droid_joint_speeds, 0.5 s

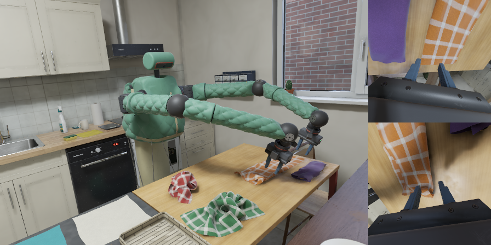R joints 95 4 -117 52 -56 88 -51, 922 60 198, -36 -1 -93, 93 4 -36, 44. L joints 95 36 -113 62 111 -93 -66, 923 375 199, -37 0 -93, -93 -3 37, 44. Torso joints 694. Base. Camera 1498 -898 707, -77 60 -23, 63 78 -8

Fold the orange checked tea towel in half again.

[0.14, 0.16, -0.02, 0.36, -0.10, -0.19, 0.15, 0.53, 0.13, 0.10, -0.04, 0.31, 0.00, 0.19, 0.62, 0.50, 0.000, 0.000, 0.000, 0.000]
